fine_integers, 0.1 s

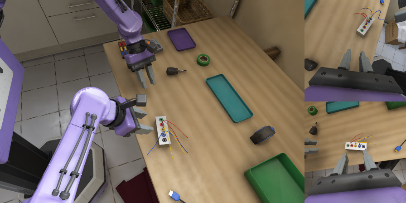R 502 -112 139, 60 10 -79, 17 -99 1, 45. L 547 65 100, 20 -56 -80, -93 -36 3, 28. Camera 458 -369 676, 13 52 -85, 98 -20 3
50170,-11184,13902,-29187,-2507,-9933,4538,54738,6526,9987,22129,-15011,7072,2769

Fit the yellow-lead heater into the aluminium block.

50075,-11271,14061,-29309,-2460,-9680,4538,54742,6517,9989,22132,-15015,7073,2769
